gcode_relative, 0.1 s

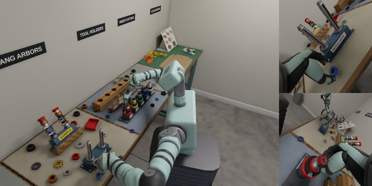R 434 -213 132, 0 0 -100, 43 90 0, 24, tips 13 21 104, 20 59 105, 5 58 105. L 437 331 71, 0 0 -100, -91 42 0, 43, tips 13 -11 105, 20 -67 105, 5 -67 105. Base. Camera 138 920 1002, 15 -82 -55, -97 -22 6

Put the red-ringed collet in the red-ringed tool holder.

T1 G91 G1 X0.0 Y0.0 Z0.0 A0.0 B0.0 C0.0 S9.3
T2 G91 G1 X1.1 Y-0.1 Z-5.3
